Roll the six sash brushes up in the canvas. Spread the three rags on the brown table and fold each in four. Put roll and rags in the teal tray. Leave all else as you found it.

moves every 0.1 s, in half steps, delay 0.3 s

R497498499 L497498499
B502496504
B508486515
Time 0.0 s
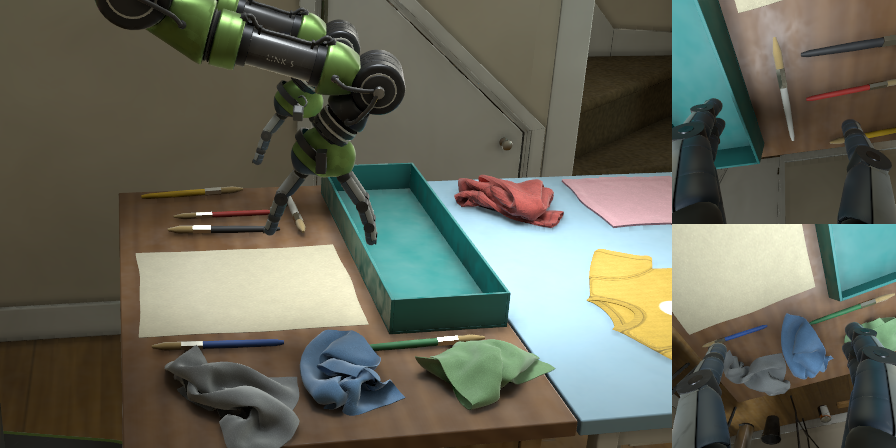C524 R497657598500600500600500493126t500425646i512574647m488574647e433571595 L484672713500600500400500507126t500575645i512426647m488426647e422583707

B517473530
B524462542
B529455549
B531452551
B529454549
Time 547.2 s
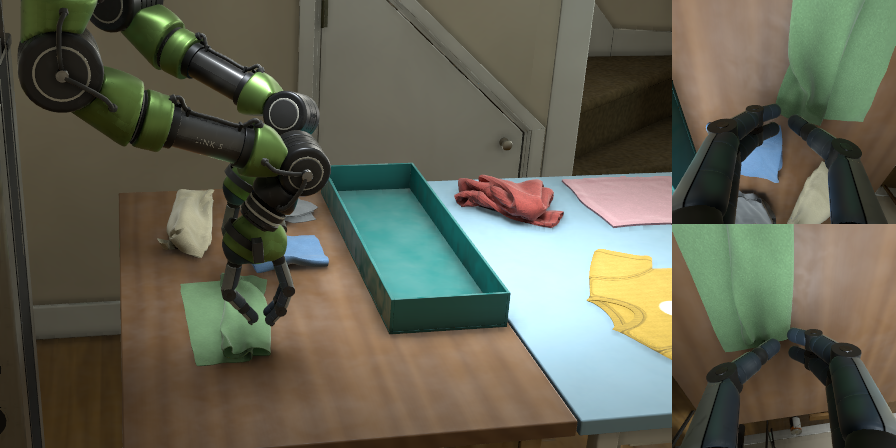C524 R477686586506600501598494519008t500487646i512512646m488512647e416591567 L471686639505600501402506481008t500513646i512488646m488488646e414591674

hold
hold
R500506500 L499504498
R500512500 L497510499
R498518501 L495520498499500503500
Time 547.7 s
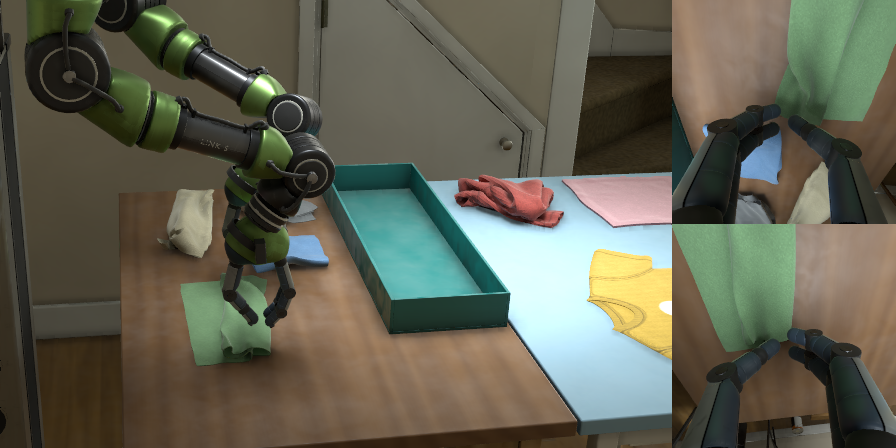C524 R477686586505600501598495519008t500487646i512512646m488512647e417591567 L471686639505600501402505481008t500513646i512488646m488488646e415591674

R497524502 L493526499
R497528502 L493530499498500505500
R498530501 L495532498
R498528501501500502500 L496532497500500504500
R498528501 L495532498499500503500
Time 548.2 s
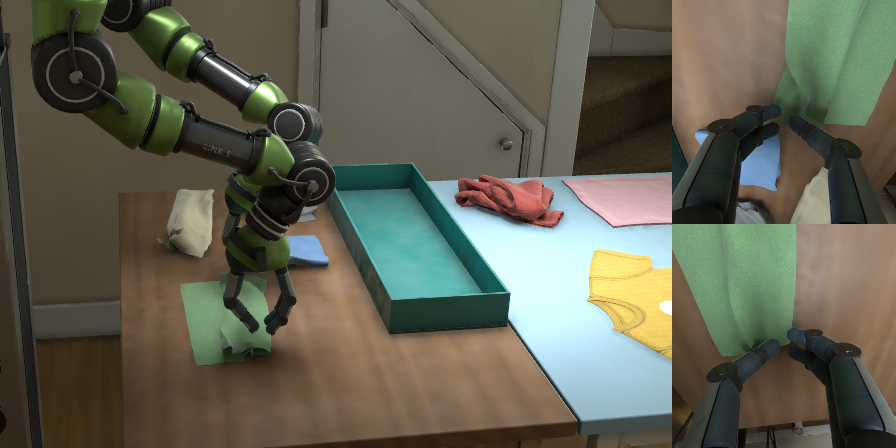C524 R477691586505600501598495519008t500487646i512512646m488512647e419591568 L470691639503600501402503481008t500513646i512488646m488488646e418590672

R498524501 L497526499499500503500
R498518501 L496520500
R498510501498500501500
hold
hold
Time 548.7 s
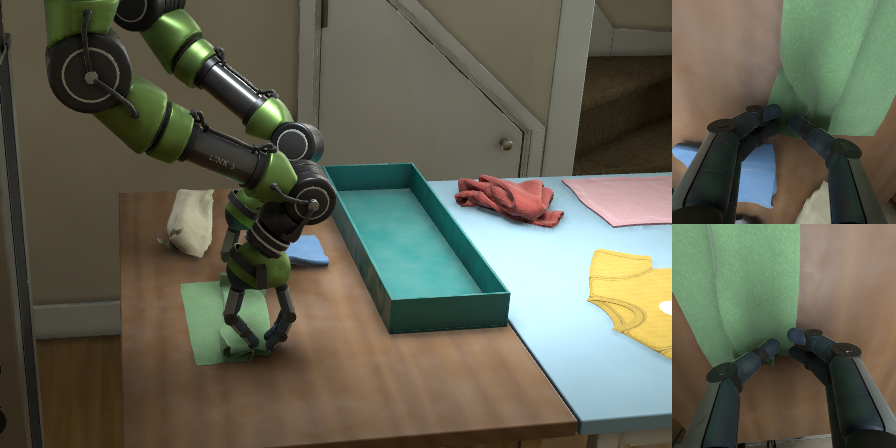C524 R477697586504600501598495519008t500487646i512512646m488512647e423591569 L470697639500600500402500481007t500513645i512488646m488488646e424589670

hold
Lt500502501
Rt500498501
R498504501
R500506500t500497501 Lt500502501
R500506496
R501506490 Lt500503501
R502506487
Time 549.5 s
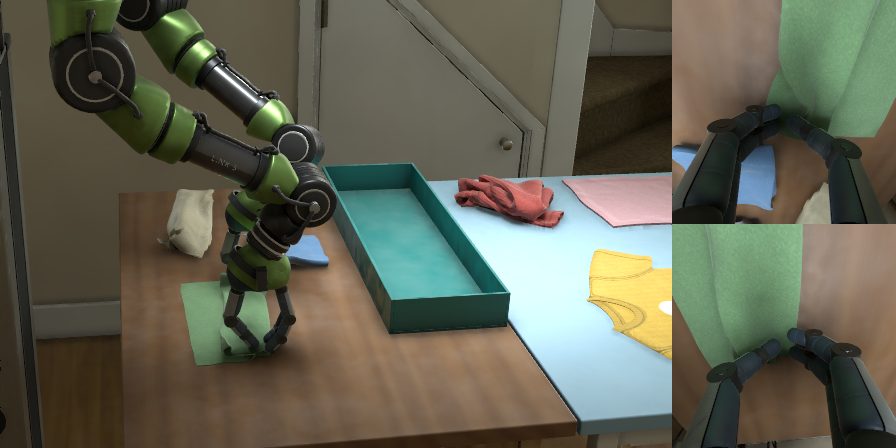C524 R477697586504600500598496519007t500488645i512512646m488512647e424591569 L470697638500600500402500481007t500512645i512488646m488488646e424589669

R503506485 L498504501500500500500
R502506483t500496502 Lt500503502
R502506483
R499506487t500495502
R500506491500500500500
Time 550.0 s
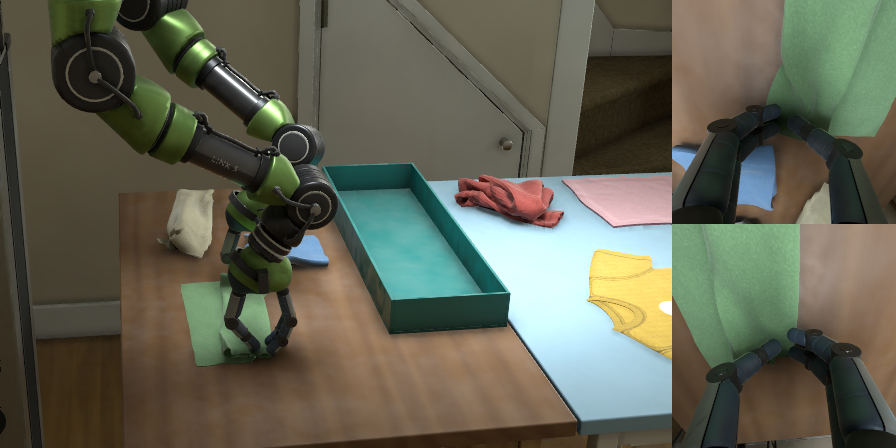C524 R477697584504600501598496519007t500488645i512512646m488512647e424591569 L470697639500600500402500481007t500513645i512488646m488488646e425589669

hold
Rt500494503
hold
hold
L494498497
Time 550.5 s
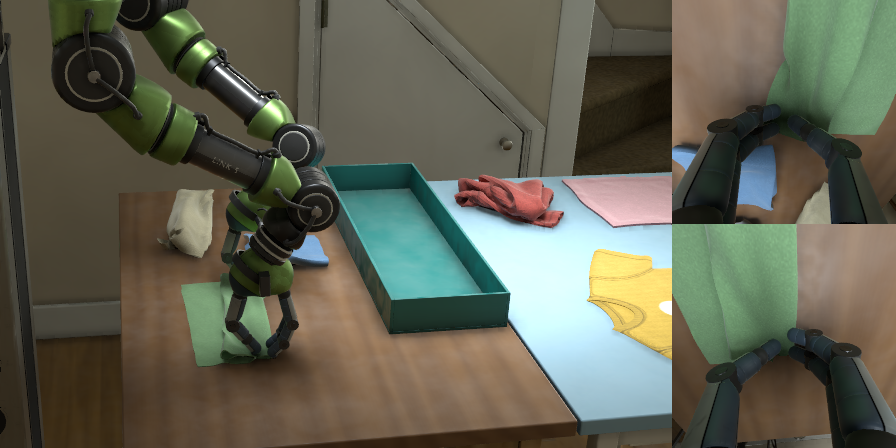C524 R478697583503600501598497519007t500488645i512512646m488512647e424591569 L470697639500600500402500481008t500513645i512488646m488488646e425589669

R498506497498500501500t500494503 L488488491501502497500
R498506497497500504500 L479480480t500503501
R496506497498500505500 L474474466502506495500t500501500
R496506497498500505500 L468478456502506495500t500499499
R496506497498500505500t500494502 L465482453501508497500t500498499
R496504497498500505500 L464488452499508498500t500498499
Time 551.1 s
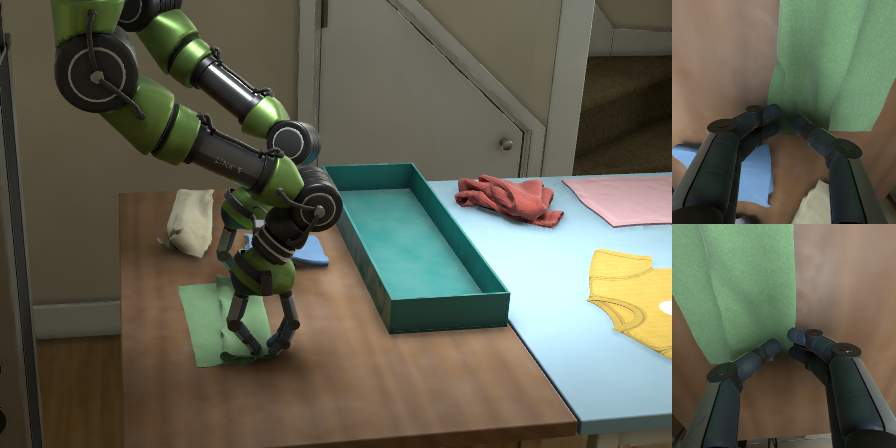C524 R478697583501600500598499519008t500487646i512512646m488512647e426591570 L467694635501600500402501482010t500516647i512488646m488488646e420590670

R497504499499500507500 L464492452499510498500
R496504500498500508500 L464496449499508498500
R496504500498500508500 L464500452500508500500
R496502500498500508500 L464504452500510500500
L465508453500510500500
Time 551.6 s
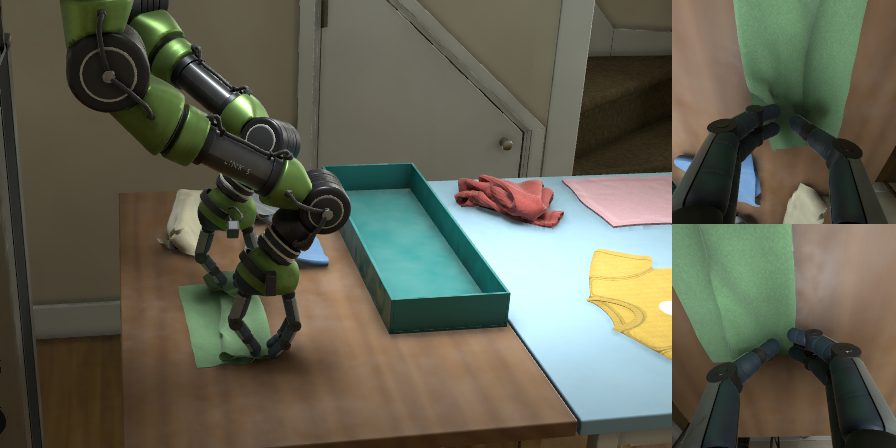C524 R478697583496600499598504519009t500486646i512512646m488512647e429591571 L460692625504600501401504489008t500513645i512488646m488488646e416590670

R496502500499500507500t500496501 L467516454499510503500
R496502500499500507500 L469522458498508505500
Rt500498500 L478526469498506505500
R498500501499500503500t500499500 L485524481498504505500
R498500501499500503500t500501500 L493516492
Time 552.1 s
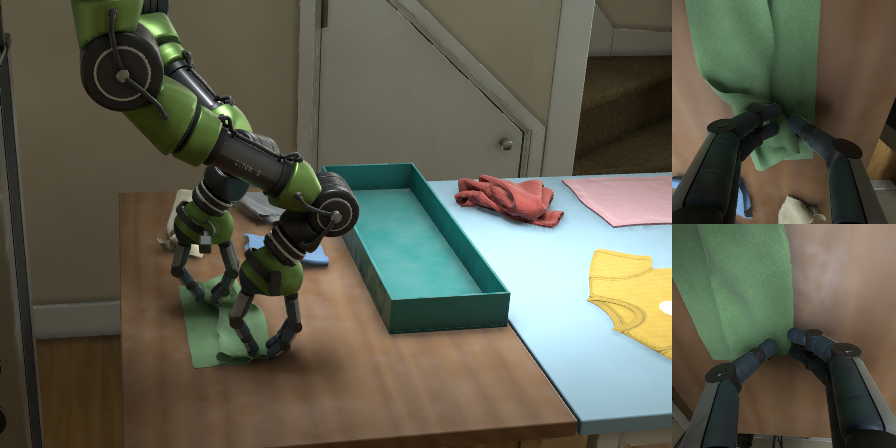C524 R478697583490600498598510519011t500483647i512512646m488512647e433591571 L452694614503600501400503496008t500513645i512488646m488488646e418590665

Rm500501499 L495508498
Rt500502499
Rt500502499 Lm500499501
Rt500502499
Rt500502500
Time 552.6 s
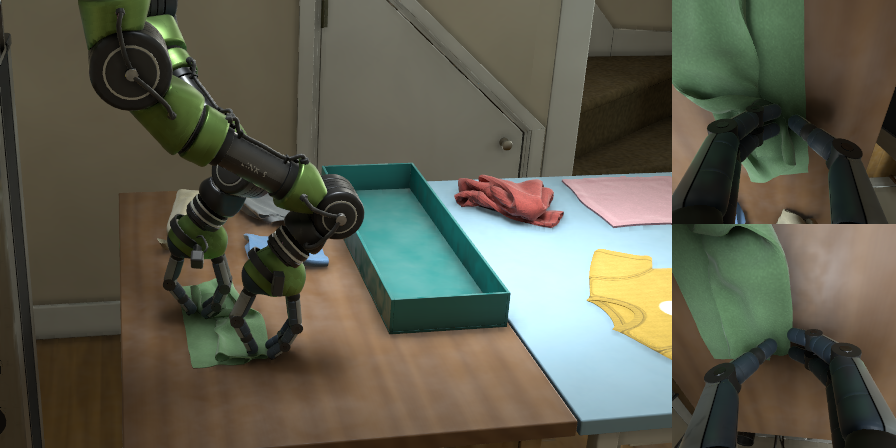C524 R478697583488599498597512519011t500484646i512512646m488512646e435591572 L451697611501600500400501498008t500513645i512488646m488489646e421588661

Rt500502499 Lm500498502
R497494502498500505500t500505498i500497499m500497499 Li500499501
R495488503499500510500t500507498i500495499m500496499
R490488503497500515500t500505498i500496499
R489492504496500518500
R489502504495500516500t500500501
R490508503497500511500t500498501i500501500
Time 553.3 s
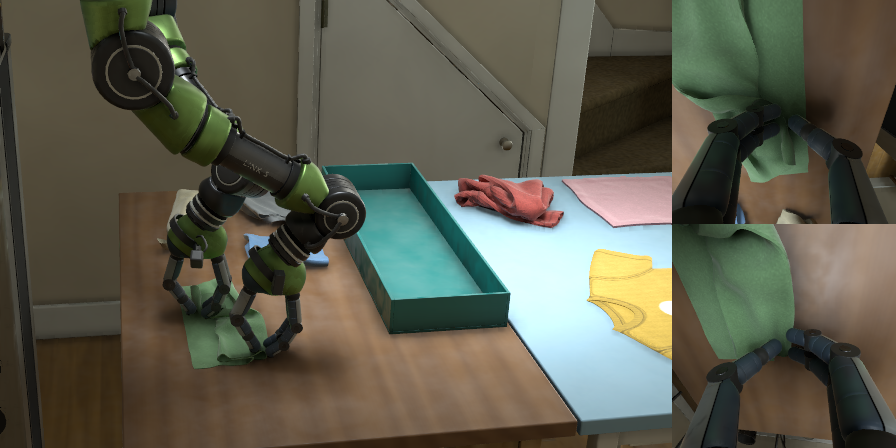C524 R477696583484599497597516519001t500491644i512509645m488510645e437591572 L451697611501600500400501498008t500513645i512488647m488489646e421588661

R492508502498500505500i500501501m500501501 Lm500497502
Li500498501
Rt500499501
Rt500499501
Ri500501500
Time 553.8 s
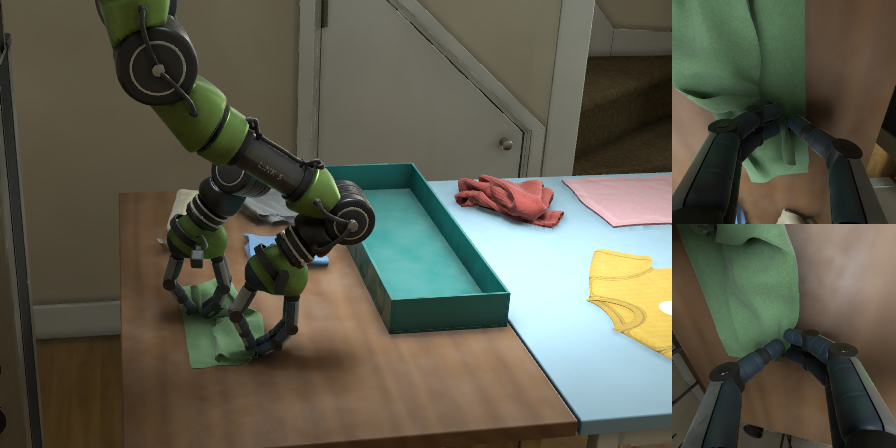C524 R475697584475597495595525518001t500491644i512509646m488509646e443590574 L451697611501600500400501498007t500513645i512489647m488489646e421588661

Rt500497501i500503501m500502501 Lm500497502
R500498500i500504501 Li500498500
R503488501m500502500 Lm500496502
R505476502t500499500i500501500
R504470503
R501468506
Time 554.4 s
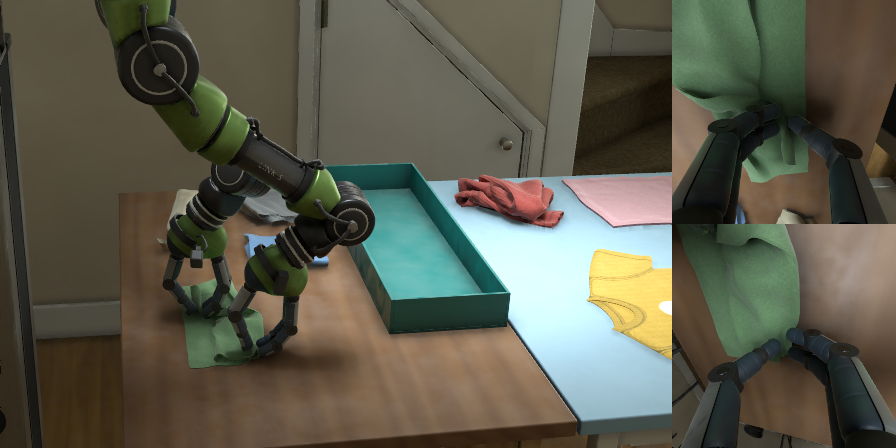C524 R475696584475597495595525518007t500488646i512512647m488511647e443590574 L451697611501600500400501498008t500513645i512488646m488489647e421588661

R492478514
R484488520
R482504521
R487516517 Li500500501
R492524509
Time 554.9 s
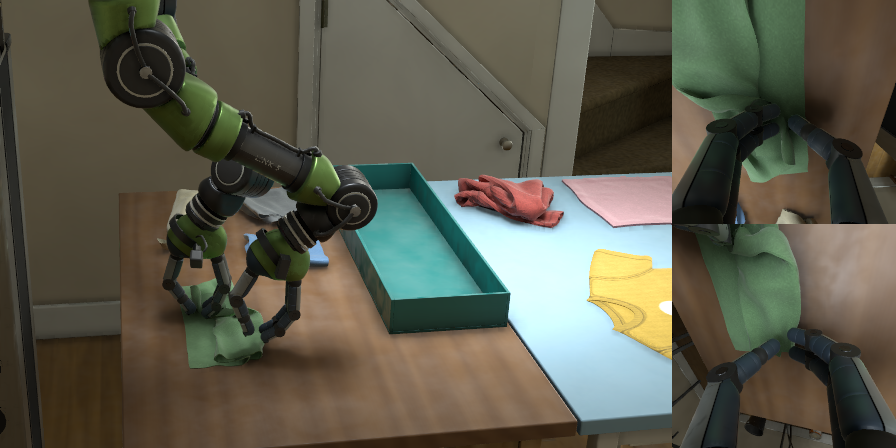C524 R475691586475597495595525518008t500487646i512512647m488512646e438590573 L450697611501600500400501498008t500513645i512487646m488488647e421588661

R497526504
R498522501
R498516501
R498508501 Li500499500m500495501
Lm500495502
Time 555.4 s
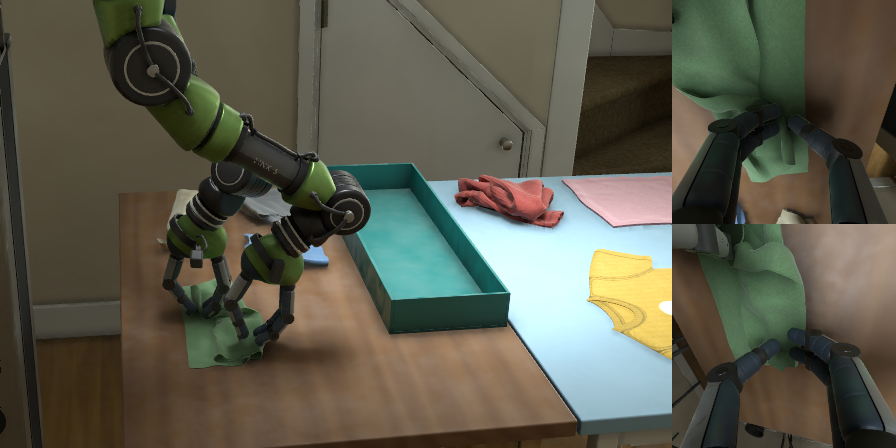C524 R473695588475597495595525518008t500487646i512512647m488512646e441590575 L451697611501600500400501498008t500513645i512488647m488488647e421588661

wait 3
R500502500m500501501
hold
R504502500i500501501
R510502501i500502501
R517502502i500503501
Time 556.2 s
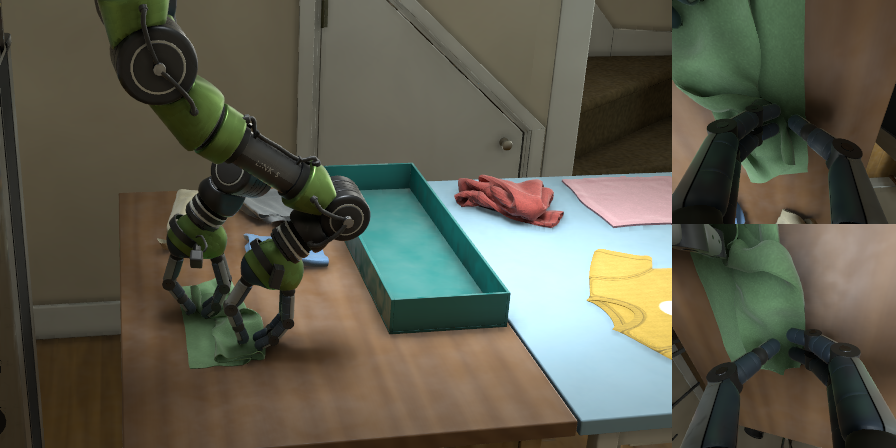C524 R473697588475597495595525518007t500487646i512511646m488511646e442590575 L450697611501600500400501498008t500513645i512488647m488488646e421588661

R524502502m500503501
R527500503500500500500
R529500502i500505502m500504502
R529500502m500505502
R526500501i500505502
